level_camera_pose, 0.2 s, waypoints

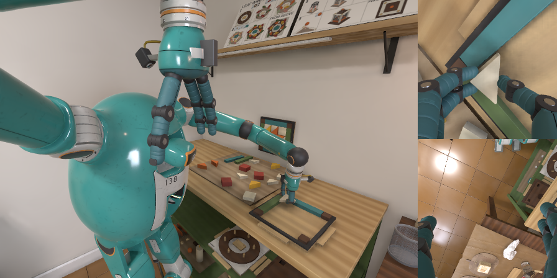R -33 83 292, 0 100 0, 39 0 92, 126, tips 0 -75 146, 12 74 147, -12 74 147. L 339 488 752, 7 94 34, -11 35 -93, 22, tips 0 20 145, 12 -19 146, -12 -19 146. Base. Camera 534, 0 28 96, 100 0 0
R492521323500600500539500592126t500500500i500500500m500500500 L585622438507594534489535407022t500500500i500500500m500500500 B500500500

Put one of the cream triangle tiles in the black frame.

L585624438507594534489535407008t500492497i500508497m500506499
